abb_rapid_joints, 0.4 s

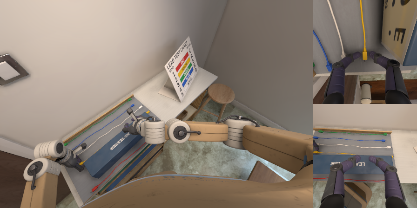R joints 35 11 -78 101 -4 -67 147, 390 50 198, 60 39 -70, 55 -83 0, 20, tips 0 -19 146, 0 17 147. L joints -2 0 16 90 -15 -88 32, 298 343 25, 0 0 -100, -84 -54 0, 20, tips 0 18 146, 0 -18 146. Torso joints 658. Base. Camera 85 -14 738, 58 -12 -81, -20 -98 0
T_ROB_R: MoveAbsJ [35.2,10.8,-78.5,101.2,-3.7,-66.8,146.8], vmax, fine, tool0;
T_ROB_R: g_MoveTo 19.7;
T_ROB_R: Set_thumb [0.0,-18.8,146.3];
T_ROB_R: Set_index [0.0,17.5,146.7];
T_ROB_L: MoveAbsJ [-2.2,-0.1,15.8,90.3,-15.0,-87.8,31.8], vmax, fine, tool0;
T_ROB_L: g_MoveTo 19.6;
T_ROB_L: Set_thumb [0.0,18.1,145.8];
T_ROB_L: Set_index [0.0,-18.1,146.2];
Set_torso [657.5];
Set_base [0.0,0.0,0.0];

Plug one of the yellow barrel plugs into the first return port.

T_ROB_R: MoveAbsJ [35.1,10.7,-78.3,101.2,-3.8,-66.9,146.8], vmax, fine, tool0;
T_ROB_R: g_MoveTo 20.3;
T_ROB_R: Set_thumb [0.0,-18.6,145.7];
T_ROB_R: Set_index [0.0,17.9,146.8];
T_ROB_L: MoveAbsJ [-2.3,0.0,15.6,90.0,-14.9,-87.3,32.0], vmax, fine, tool0;
T_ROB_L: g_MoveTo 11.8;
T_ROB_L: Set_thumb [0.0,14.1,145.8];
T_ROB_L: Set_index [0.0,-14.1,146.2];
Set_base [0.0,0.1,0.0];
